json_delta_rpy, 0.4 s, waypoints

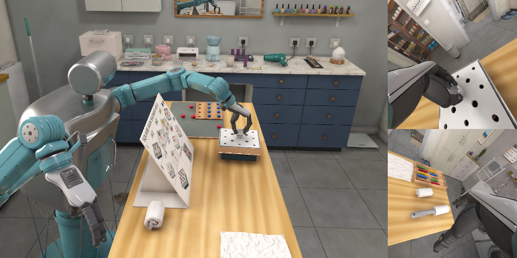R 465 -553 1072, 0 0 -100, 87 -50 0, 96, tips 15 -12 123, 21 106 124, 4 106 125. L 696 271 939, 0 0 -100, -89 -45 0, 23, tips 17 -26 124, 21 -64 125, 4 -65 125. Base. Camera 836 -1047 1588, -23 87 -44, 97 26 1

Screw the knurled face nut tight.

{"right": {"position": {"x": 0.0, "y": 0.2, "z": 0.2}, "rotation": {"roll": -0.1, "pitch": 0.0, "yaw": 0.0}}, "left": {"position": {"x": -1.5, "y": 1.2, "z": 0.0}, "rotation": {"roll": -0.2, "pitch": -0.4, "yaw": -50.4}, "grip": 0.09, "thumb": {"thumb_x": -0.1, "thumb_y": -23.8, "thumb_z": -7.7}, "index": {"index_x": -1.0, "index_y": 14.2, "index_z": -4.8}, "middle": {"middle_x": 0.6, "middle_y": 7.9, "middle_z": -2.8}}}
